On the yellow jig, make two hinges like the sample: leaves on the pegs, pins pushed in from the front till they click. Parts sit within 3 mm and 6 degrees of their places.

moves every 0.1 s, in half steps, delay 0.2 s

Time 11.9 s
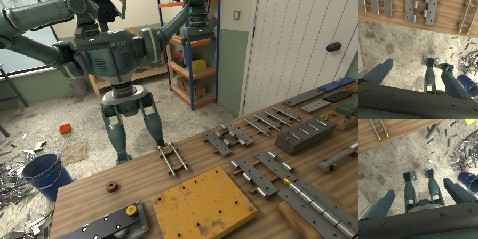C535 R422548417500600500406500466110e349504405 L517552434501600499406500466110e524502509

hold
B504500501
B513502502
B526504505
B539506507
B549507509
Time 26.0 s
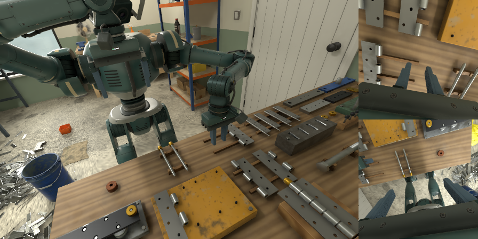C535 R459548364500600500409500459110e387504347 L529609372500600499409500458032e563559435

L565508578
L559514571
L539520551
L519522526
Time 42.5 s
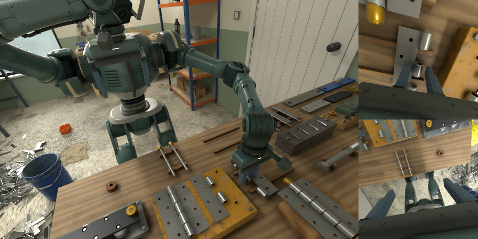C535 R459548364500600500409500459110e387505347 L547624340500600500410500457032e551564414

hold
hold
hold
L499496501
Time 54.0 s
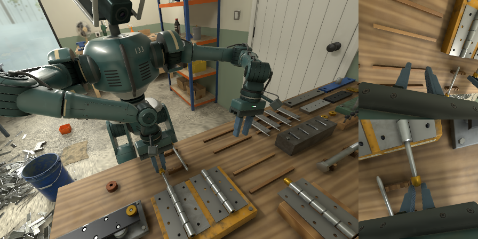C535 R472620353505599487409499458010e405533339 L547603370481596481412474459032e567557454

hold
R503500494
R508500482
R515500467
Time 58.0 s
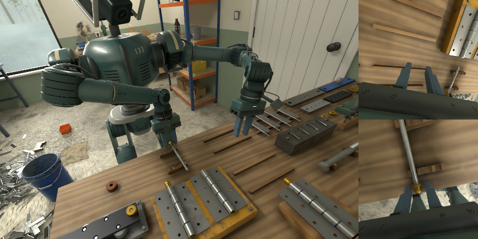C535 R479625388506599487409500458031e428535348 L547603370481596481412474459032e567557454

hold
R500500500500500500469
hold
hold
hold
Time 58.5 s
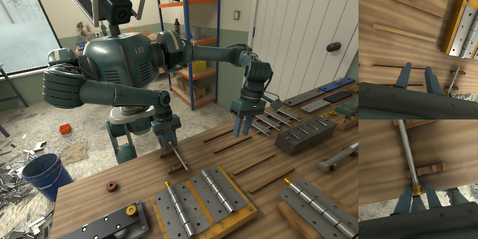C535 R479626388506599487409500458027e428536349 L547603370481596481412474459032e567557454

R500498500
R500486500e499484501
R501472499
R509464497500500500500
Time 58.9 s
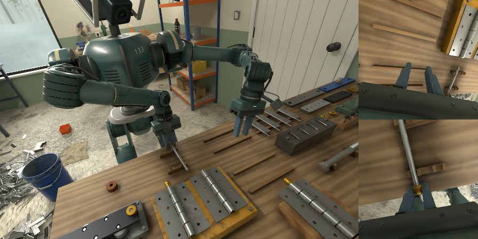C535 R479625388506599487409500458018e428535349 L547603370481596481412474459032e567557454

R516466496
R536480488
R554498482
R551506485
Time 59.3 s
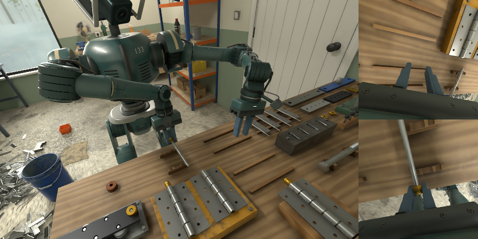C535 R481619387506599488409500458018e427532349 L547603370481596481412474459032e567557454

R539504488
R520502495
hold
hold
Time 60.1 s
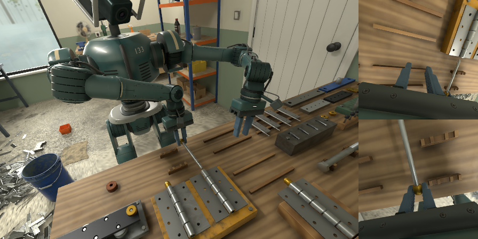C535 R491620384506599488409500458018e432535352 L547603370481596481412474459032e567557454

R518498461
R523498451497500500500
R527498441
R529500437
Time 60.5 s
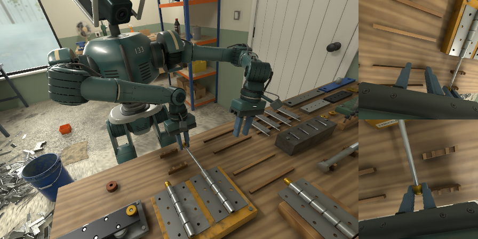C535 R495619377506599488409500458018e431535350 L547603370481596481412474459032e567557454

R527500439
R521498453
R514498468
R508498485
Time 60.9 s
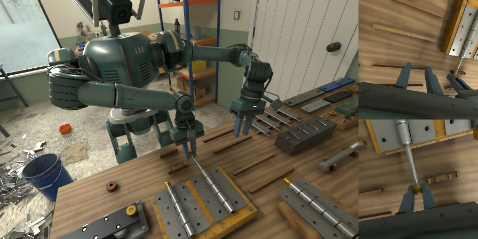C535 R500619364506599487409500458018e430538350 L547603370481596481412474459032e567557454

hold
hold
hold
R503498494500500500510
R503498494500500500506
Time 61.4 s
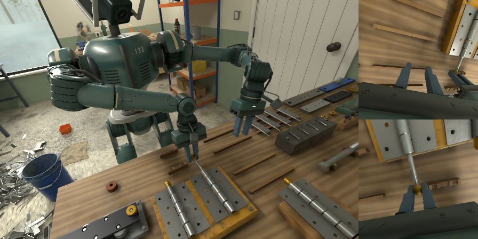C535 R502620361506599487409500458018e431539350 L547603370481596481412474459032e567557454

hold
hold
R496502507
R492504515
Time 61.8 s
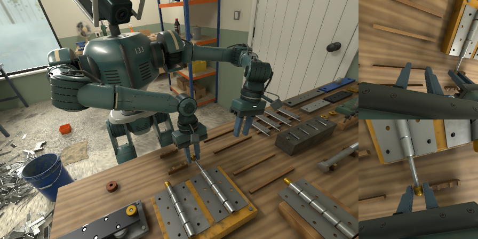C535 R502619361506599487409500458024e431539350 L547603370481596481412474459032e567557454

R492504521
R491504522
R492504518
hold
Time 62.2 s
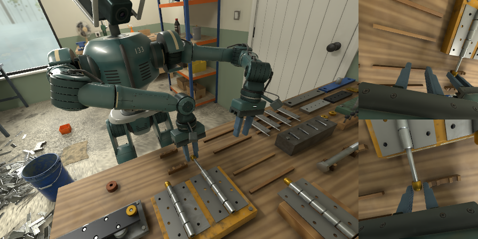C535 R501620364506599487409500458024e430539350 L547603370481596481412474459032e567557454

hold
R500500500500500500476
hold
hold
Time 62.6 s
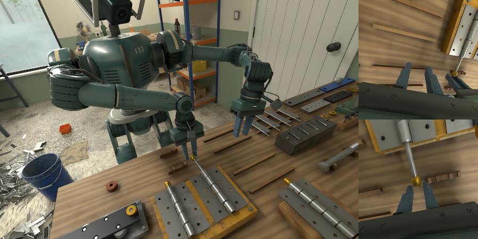C535 R500620366506599487409500458024e431538350 L547603370481596481412474459032e567557454

hold
hold
hold
R501500499
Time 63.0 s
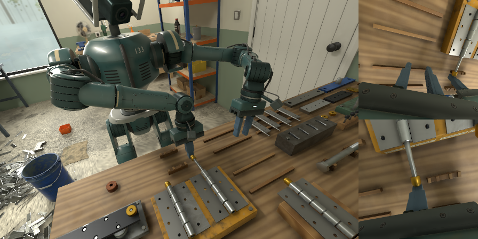C535 R500620366506599487409500458000e431538350 L547603370481596481412474459032e567557454

R504500493
R509500483
R517500465
R524500444
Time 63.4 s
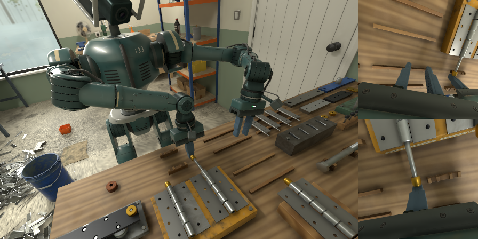C535 R500620366505599488409500458000e431539350 L547603370481596481412474459032e567557454

R531498430
R531498427 L501502499
R528498433
R523498440
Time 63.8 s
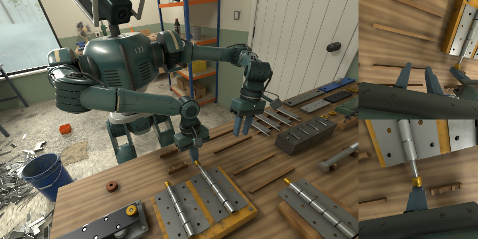C535 R504621358505599489409500458000e432541350 L547603370481596481412474459032e567557454

R519498450
R517496454
R516496452
hold
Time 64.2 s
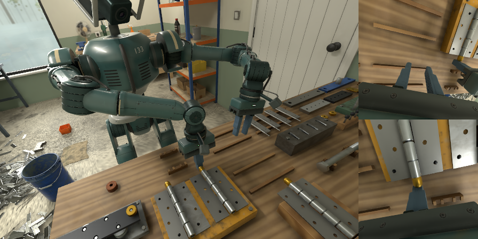C535 R507621352504599491410500457000e433544352 L547602371481596480412474459032e567557454

hold
R511496468
R503496483490502493540
R491492508
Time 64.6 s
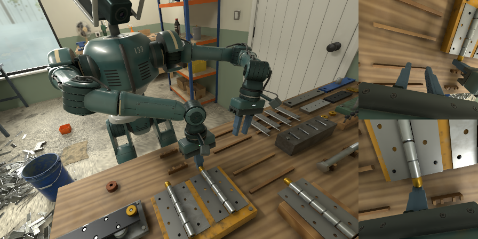C535 R507621352503600491410499457000e434544352 L547602371481596480412474459032e567557454

R475484532
R459466547e478452488
R449442539e462438483
R444428531
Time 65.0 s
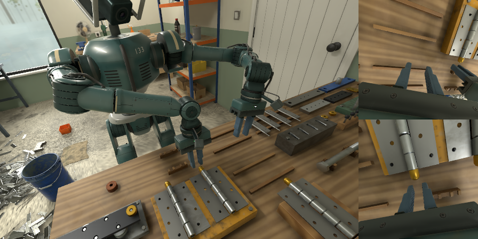C535 R502617357506599487409501458028e429538349 L547603370481596481412474459032e567557454

R441428528
R454444521
R470462515
R486482508
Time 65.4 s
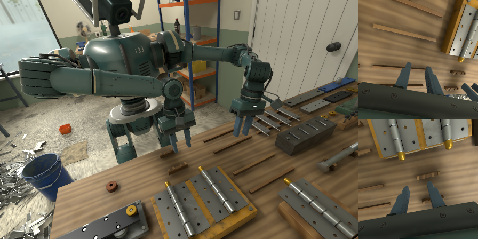C535 R491603363507599486409501458040e420526346 L547603370481596481412474459032e567557454

hold
hold
hold
hold
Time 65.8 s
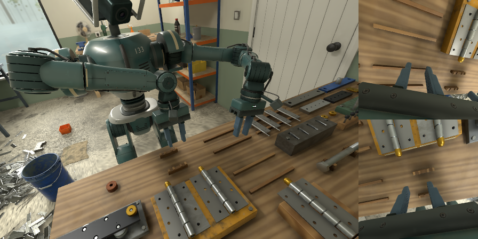C535 R489600364507599487409500458040e418524346 L547603370481596481412474459032e567557454

hold
hold
hold
hold
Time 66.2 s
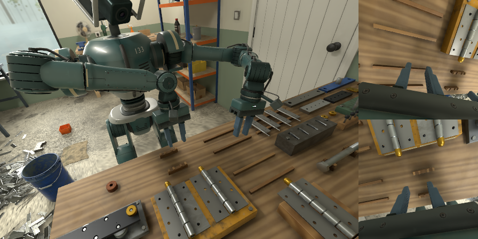C535 R489600364506599487409500458040e418524346 L547603370481596481412474459032e567557454

hold
hold
hold
hold
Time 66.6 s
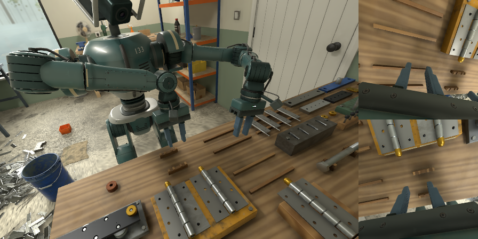C535 R489600364506599487409500458040e418524346 L547603370481596481412474459032e567557454

done
